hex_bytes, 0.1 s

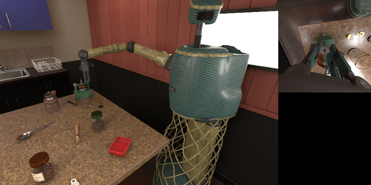R -490 468 1329, 0 100 0, 32 0 -95, 27. Base. Camera 637, 0 41 91, 100 0 0

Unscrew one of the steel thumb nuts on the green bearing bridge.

7F97F68007FF8007F2ABE800800800
